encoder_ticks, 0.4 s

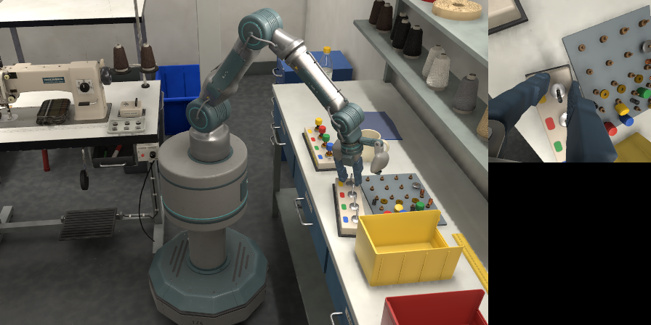R joints 27 26 104 17 42 77, 557 -215 53, 23 11 -97, 88 -45 16, 35. Torso joints 14. Camera 357 -1580 1025, -10 82 -56, 99 12 0
2357,2345,3233,2246,2523,2922,35,14

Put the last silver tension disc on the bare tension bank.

2357,2316,3211,2231,2571,2944,35,14
